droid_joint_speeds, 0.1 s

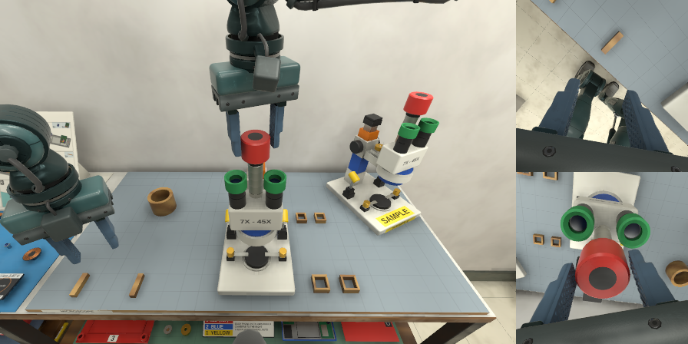R joints 131 12 -110 86 -52 84 45, 437 -10 1149, 5 0 -100, -33 94 -2, 54. L joints 103 69 -96 127 -83 92 -93, 352 266 1002, 0 0 -100, 48 -88 0, 46. Torso joints 395. Base. Head -2 38. Camera 116 -3 1336, 79 -3 -61, -3 -100 0

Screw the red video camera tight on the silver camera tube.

[-0.24, 0.07, 0.29, -0.02, -0.22, 0.19, -1.90, 0.51, -0.01, 0.00, 0.00, 0.00, -0.01, 0.00, 0.00, 0.58, 0.002, 0.000, 0.000, 0.00, 0.00, 0.00]
